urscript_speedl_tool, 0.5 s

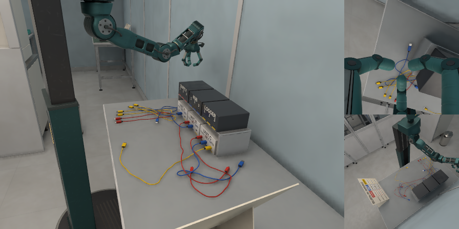R 128 344 1457, 0 100 4, 18 3 -98, 27, tips 0 -22 137, 18 11 137, -19 11 136. Base. Camera 596, 1 42 91, 100 -3 0

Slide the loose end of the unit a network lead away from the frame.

speedl(in_tool([-0.029, 0.041, 0.232, -0.38, 0.09, -0.39]), a=5)
rq_move(209)
set_thumb([0.000, 0.000, 0.000])
set_index([0.000, 0.000, 0.000])
set_middle([0.000, 0.000, 0.000])
set_base([0.000, 0.000, 0.000])
